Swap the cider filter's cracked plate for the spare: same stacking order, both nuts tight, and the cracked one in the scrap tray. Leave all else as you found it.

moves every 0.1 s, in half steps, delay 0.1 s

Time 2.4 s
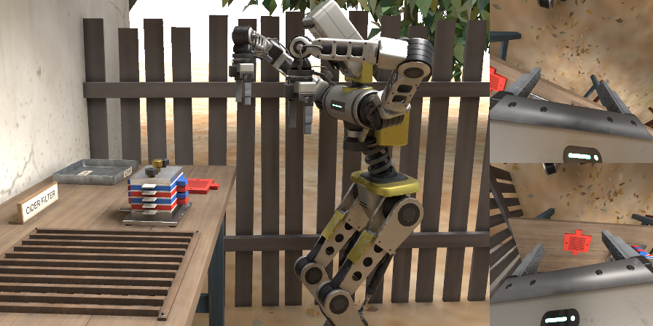C512 R496545688500600500524500403110e520502755 L535554599500600500524500403110e606507587

hold
B500500504
B500500513
B500500527
L502500498 B500500540
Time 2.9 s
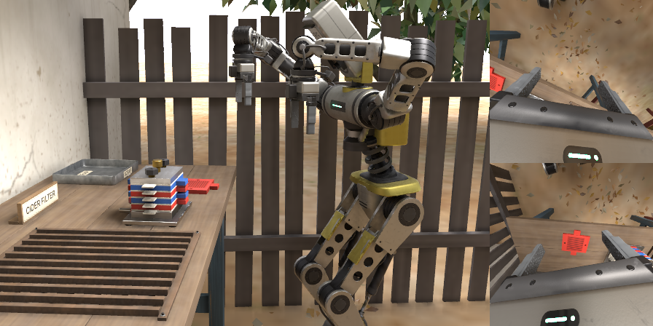C512 R497545685500600500526500404110e519502753 L538554598500600500526500404110e608507588

R502500498 B500500551
B500500560
R500500498 L502500500 B500500567
R500500498 B500500571
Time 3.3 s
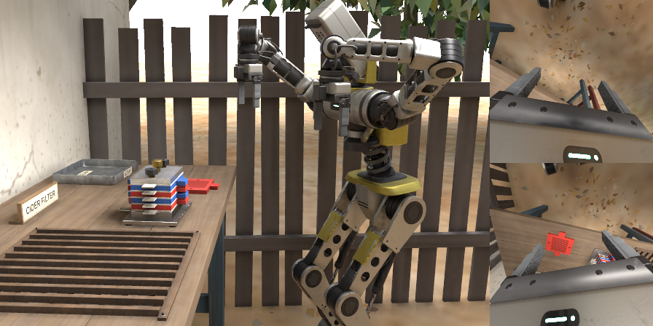C512 R502545667500600500542500409110e513502740 L557554588500600500542500409110e625507589

B500500573
B500500573
L500500500 B500500570
B500500564
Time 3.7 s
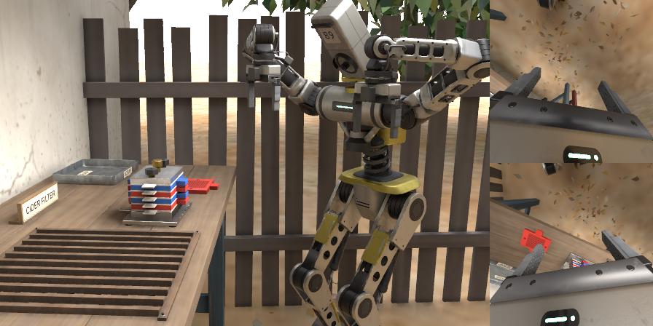C512 R513545645500600500561500421110e508503719 L585554580500600500561500421110e651507597

B500500555
B500500545
L498500500 B500500534
B500500522
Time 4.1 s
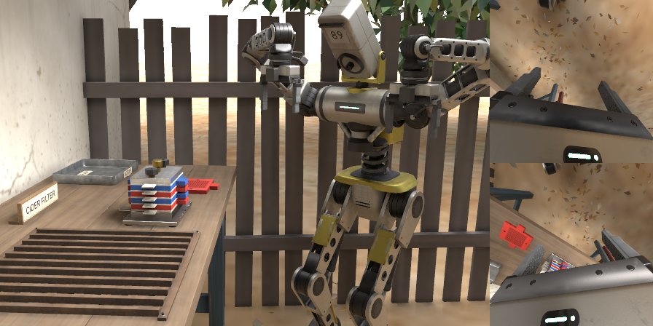C512 R524545631500600500573500432110e508503702 L605554578500600500573500432110e669507607

R498500502 L498500500
L496500500 B505500501
B513500499
B522500500
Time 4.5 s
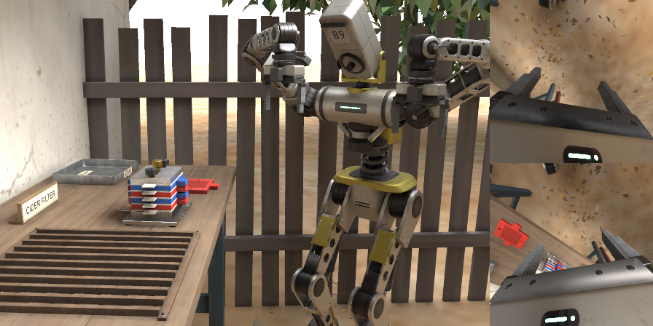C512 R525545629500600500575500434110e507503698 L607554578500600500575500434110e673507609

L500502498 B531500501
B540500501
B547500501
B553500501
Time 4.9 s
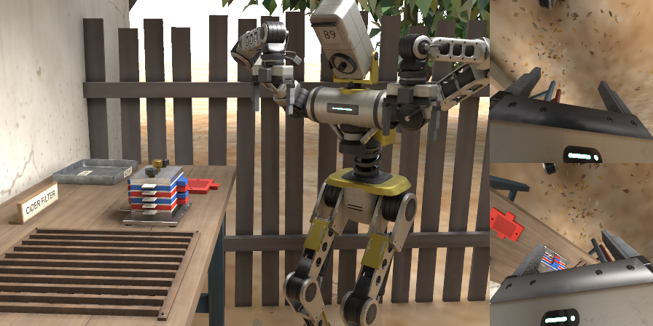C512 R515545617500600500575500434110e499502688 L597554567500600500575500434110e664507599

B558500501
B562500500
B566500500
B568500501
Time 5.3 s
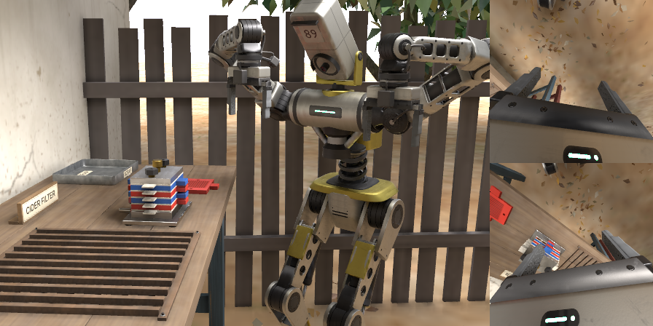C512 R498545597500600500575500434110e482502669 L580554547500600500575500434110e647507580

B568500501
B567500501
B566500501
B563500501
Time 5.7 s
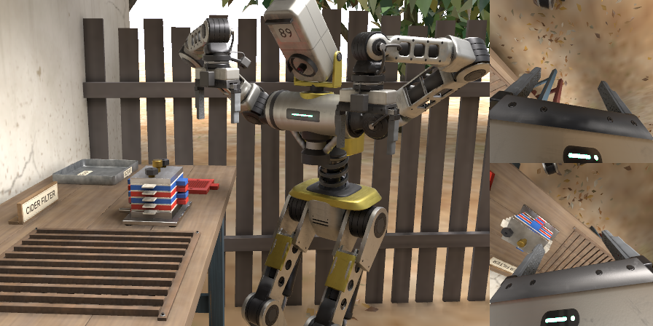C512 R478545574500600500575500434110e462503646 L560555524500600500575500434110e628507558

B559500501
B553500501
B547500500
B540500500
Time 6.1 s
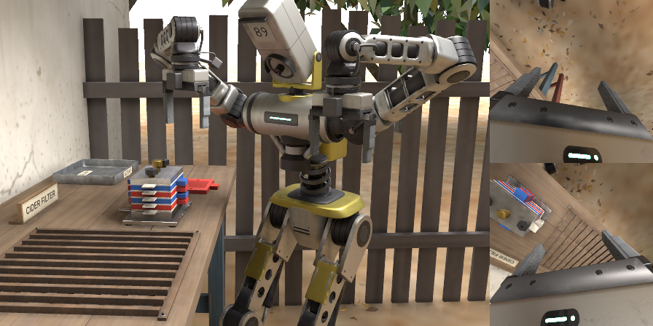C512 R462545555500600500575500434110e445503626 L544555505500600500575500434110e611507538

B532500500
B523500501
B514500501
B506500499
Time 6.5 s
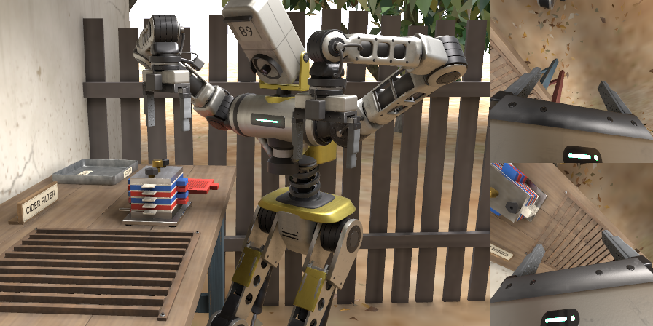C512 R453545545500600500575500434110e435503614 L536555495500600500575500434110e601507527

B501500494
B499500485
B499500474
R498500502 L498500500 B500500463
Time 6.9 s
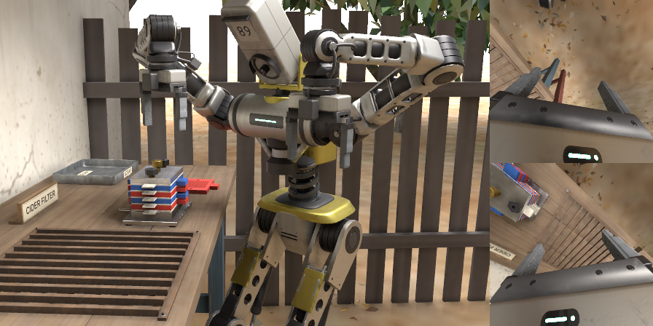C512 R451545547500600500573500432110e434503615 L532555495500600500573500432110e598507525

B501500453
L496500500 B501500445
R498500500 B500500438
B500500432
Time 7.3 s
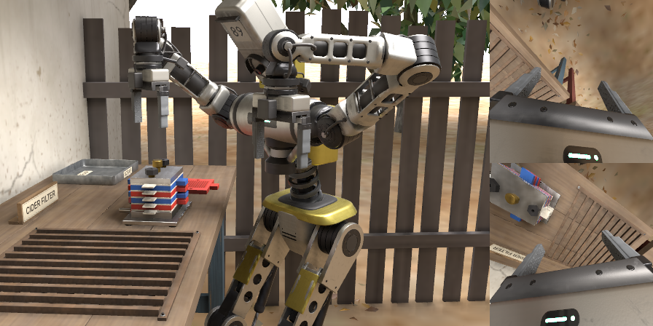C512 R440545560500600500562500422110e434502629 L512555496500600500562500422110e584506516

B500500427
B500500424
B500500423
R500500502 B500500423
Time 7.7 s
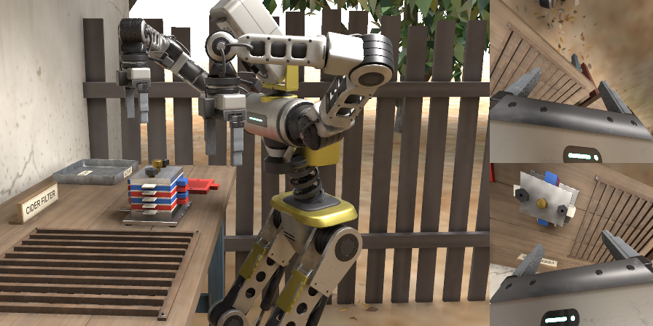C512 R428545583500600500543500410110e437503650 L483555504500600500543500410110e559506507

B500500425
B500500428
B500500433
B500500439
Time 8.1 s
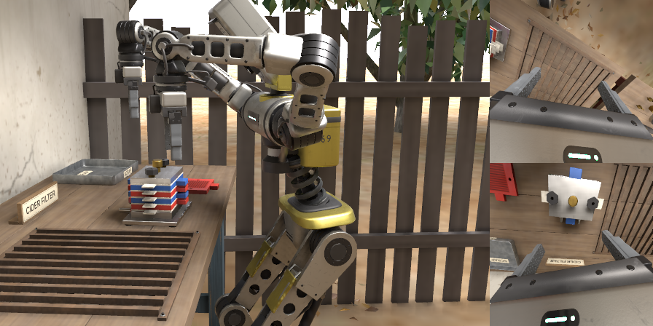C512 R422545607500600500521500402110e446503671 L458555518500600500521500402110e531506504

B500500446
R500500498 B500500455
B500500465
L502500498 B500500475
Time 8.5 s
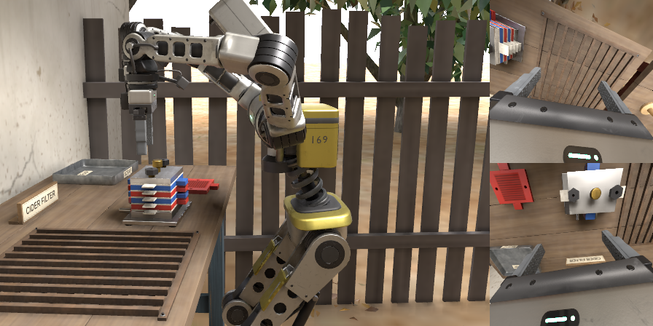C512 R421545624500600500506500400110e456503685 L442555530500600500506500400110e511506505

B500500486
R502500498 L502500498
hold
R500500498
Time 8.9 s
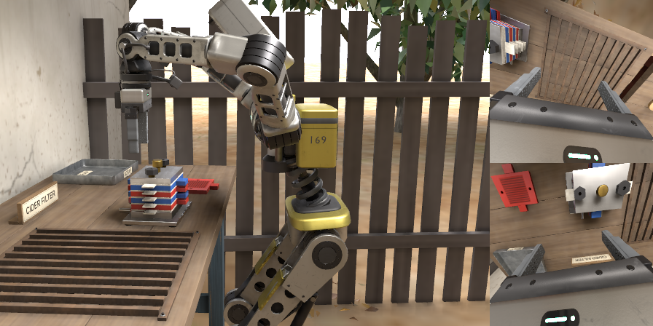C512 R421545628500600500502500400110e459503688 L439554533500600500502500400110e506506506

hold
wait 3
R502502496498502498500
R508504492494504496500
R511506483492506494500
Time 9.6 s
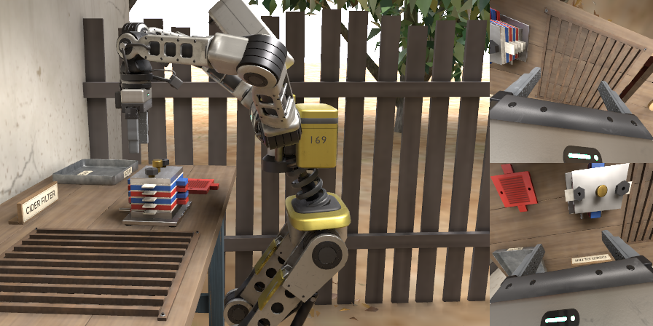C512 R421545628501600499502499400110e459503688 L439554533500600500502500400110e506507506

R517508477488510491500
R524510469483514487500
R530510462479518481500e497508510
R536508456477522477500
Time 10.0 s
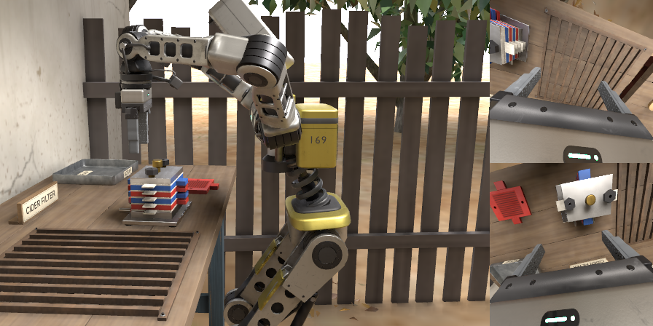C512 R425547623507599490494490401110e458505689 L439554533500600500502500400110e506507506

R542506452475526473500
R547500448472530467500
R553492443472534459500
R557482441474536451500e491520514
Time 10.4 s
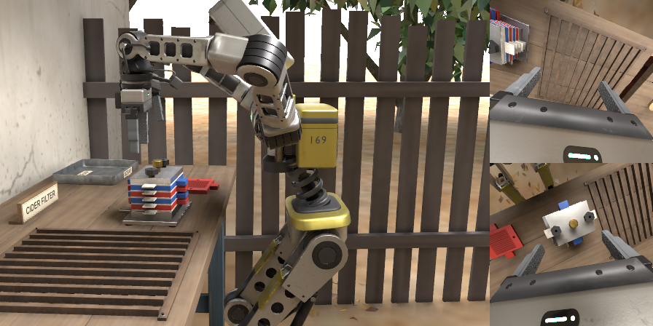C512 R434548612523592468471475408110e456508692 L439554533500600500502500400110e506506506

R557472443475540443500e493520516
R555462445477544435500e491526520
R553452447480544427500
R546442454484544417500
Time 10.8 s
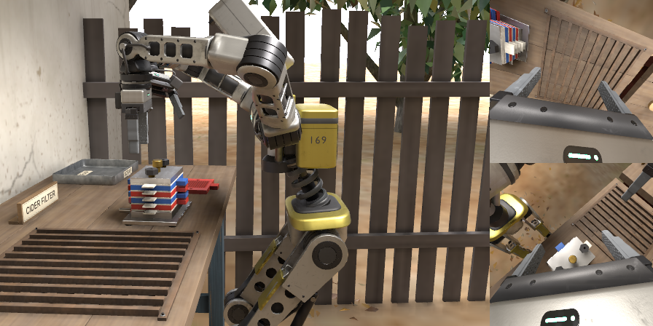C512 R446542599543569442435480427110e454513696 L439555533500600500502500400110e506507506

R536432458487546409500
R524426465493544400500
R511422471499540394500
R493426476502536388500
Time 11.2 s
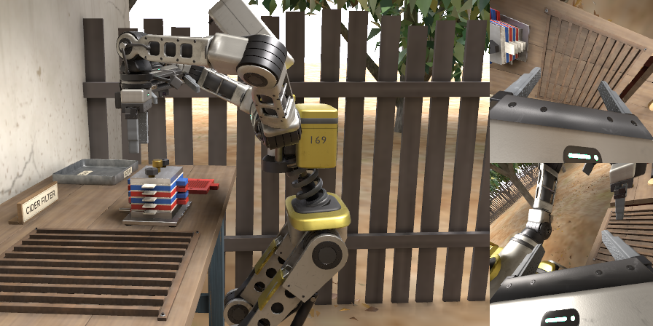C512 R455528590553528420416528454110e452520701 L439554533500600500502500400110e506507506

R475432479506534382500
R459442482510532375500
R447456481512530373500
R437474479514528373500
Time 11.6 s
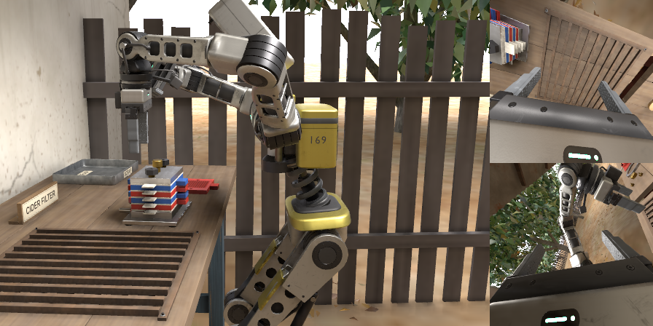C512 R450513585536490407463589475110e451526704 L439554533500600500502500400110e506507506

R431494477516528377500
R431514477518530383500
R437530479519530389500
R445542485519532397500e495498486
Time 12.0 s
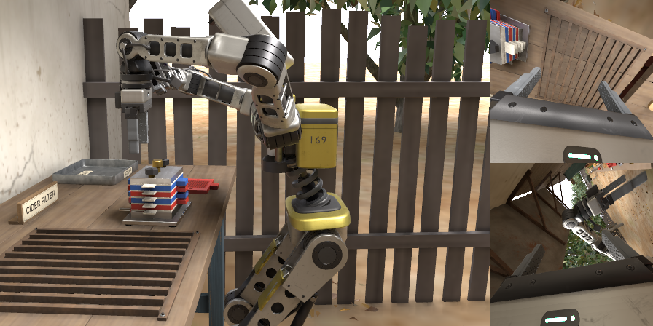C512 R435511580499484401548587485110e450528705 L439554533500600500502500400110e506507506

R453554490519534403500e495496484
R464560496520536409500e495492478
R474570503520538413500e497488480
R487574513520542419500e499484480
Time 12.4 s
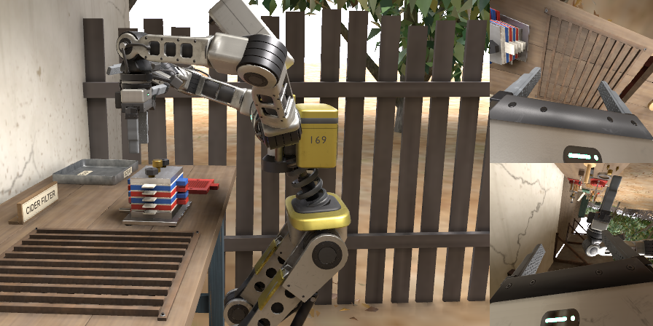C512 R425522578471510405591534476110e449528701 L439554533500600500502500400110e506506506

R497576522520544423500e499486480
R507574530523544429500e499486480
R516572537523544435500e499488482
R524568543523544441500e499490482
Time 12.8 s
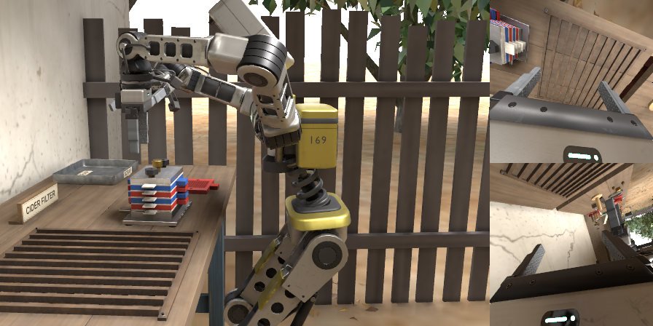C512 R424539582458545421584485447110e449525697 L439555533500600500502500400110e506507506

R528562549525544447500e499490482
R533554552526544453500e499490482
R535546554526544461500e499490482
R535540556526540467500e501490484
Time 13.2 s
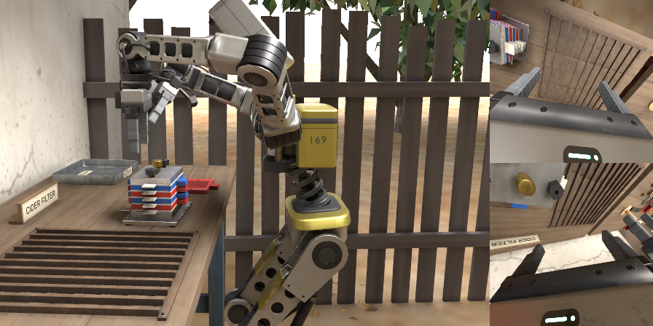C512 R431552592461574446551469420110e449523693 L439554533500600500502500400110e506506506

R535532554527538473500e501490486
R535524552525534477500e501490486
R533516550523532481500e499494488
R528512547523528485500e499496488
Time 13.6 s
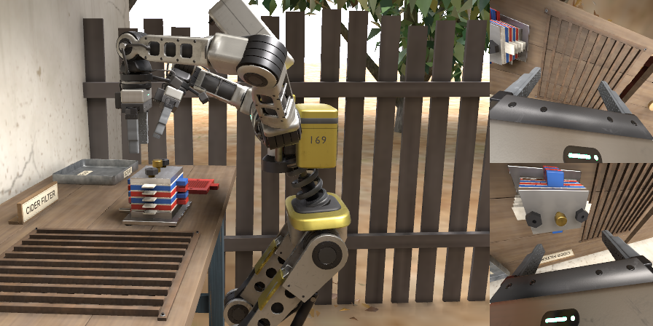C512 R438560604467590473518478404110e449521690 L439554533500600500502500400110e506506506

R524510543521524489500e499498488
R522504537518520493500e502494492
R520502531514518493500e502494494
R513500525512514495500e500498494
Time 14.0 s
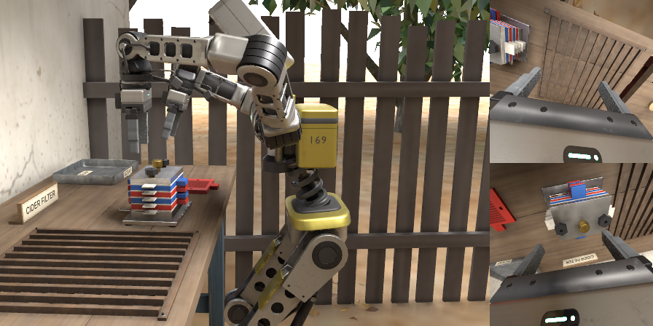C512 R444562614472596493498492400110e449520688 L439555533500600500502500400110e506507506

R509500518510510498500e500500494
R506500510506506498500
R502500504
R500500502
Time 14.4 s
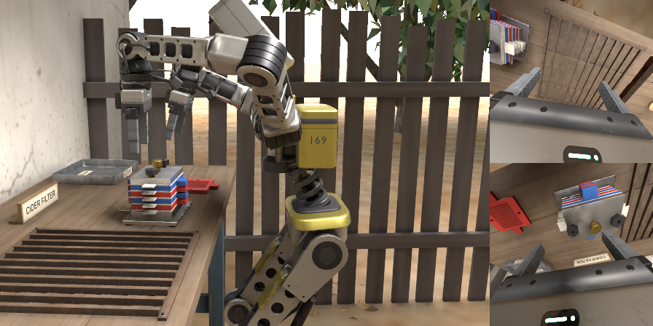C512 R447562618474597502489500401110e449519687 L439555533500600500502500400110e506507506

hold
hold
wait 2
L502500496
L504498492
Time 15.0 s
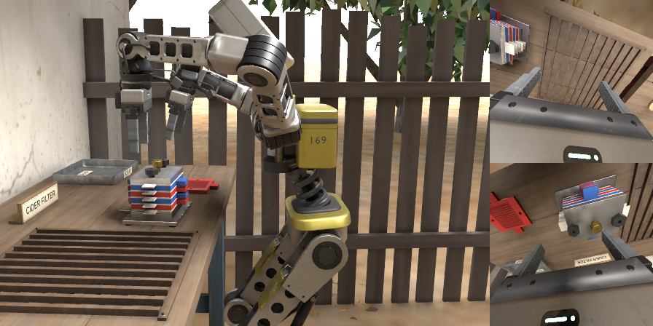C512 R447562618474597502489500401110e449519687 L439554533500600500502500400110e506507506

L505498488502498502500
L507498486502498504500e518504493
L511498481502498504500e522502493
L513496479504498504500e524508491
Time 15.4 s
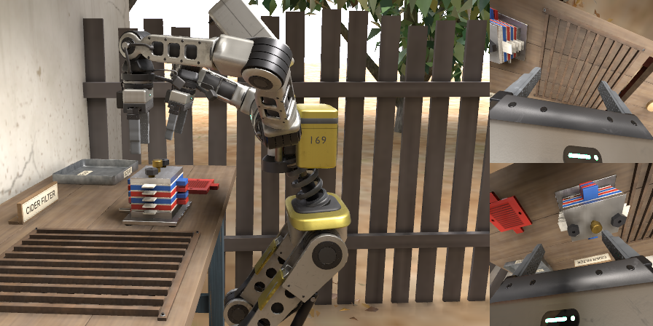C512 R447561618474597502489500401110e449519688 L441554530498600501503501400110e508508505

L513498477504498504500e525514489
L515500477504498504500e527516489
L517502475506500504500e529518487
L517504475508500506500e529522487
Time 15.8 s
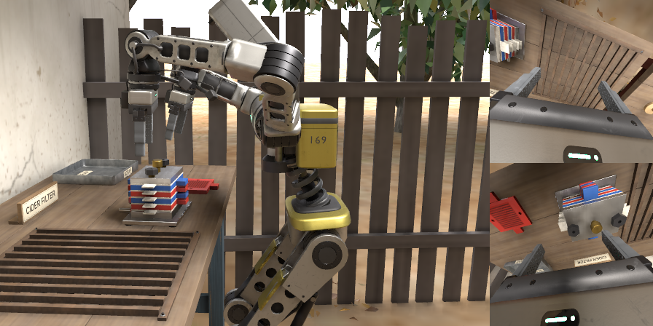C512 R447562618474597502489500401110e449519688 L444554525495600505505505400110e514511503

L517506477508500506500e529528485
L517508479508502506500e527532485
L515510481510504505500e527534485
L515514485510506505500e523538485
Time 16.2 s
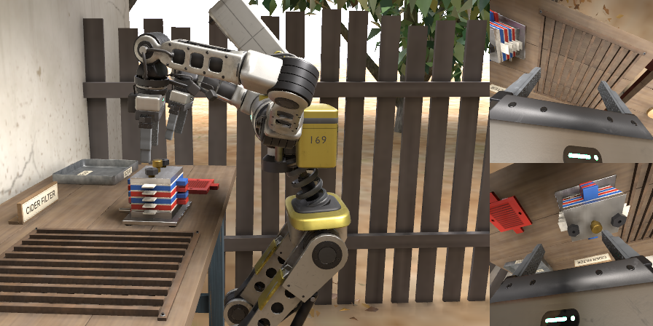C512 R447562618474597502489500401110e449519688 L448555520490599512503512401110e521517499

L512516491510508507500e521542485
L508518498512508507500e515542487
L504520502512510507500e509546488
L500522508512514507500e503546488
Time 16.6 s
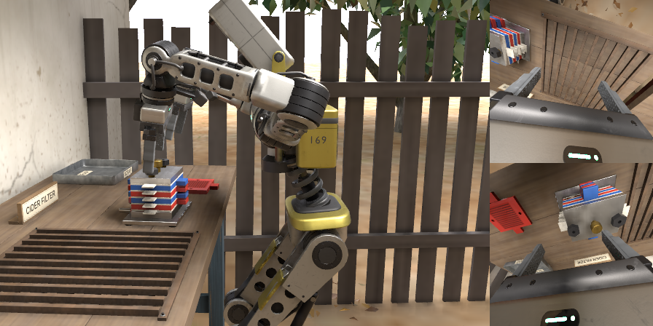C512 R447562618474597502489500401110e449519688 L450559519486597522496522402110e525526496

L497522514512518507500e497548488
L493522520512520507500e490546491
L487522529512522507500e484546491
L484520535512522509500e476546491
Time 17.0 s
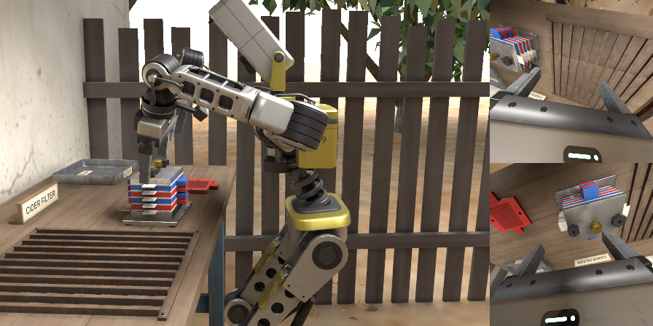C512 R447562618474597502489500401110e449520688 L449564522484593533481530407110e525536493

L480518539512524509500e472538493
L476516543510528509500e466532498
L476512547508528510500e462526500
L477508551506528510500e458522502
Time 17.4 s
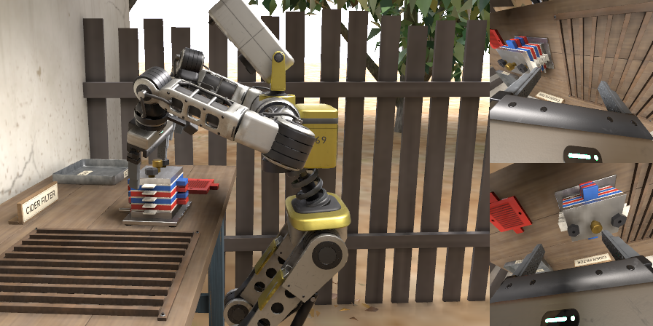C512 R447562618474597502489500401110e449519688 L444568531486588544461536415110e519545492

Re500496500 L477504553504530510500e456512502
Re502498500 L479502553502530510500e456502504
Re502500502 L479496555498532510500e452496506
L483494551497530510500e454490508
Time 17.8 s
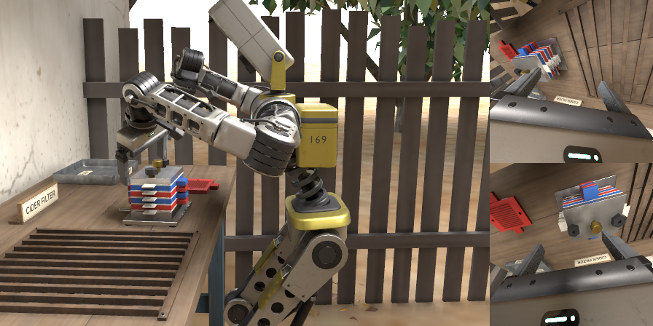C512 R447562618474597503489500401110e449519688 L439569543490586549440534428110e509548493

Re498504498 L484494547494528508500e458484508
L488496545492528508500e461478512
L488492539491526510500e465476512
L492492534490524508500e471470511
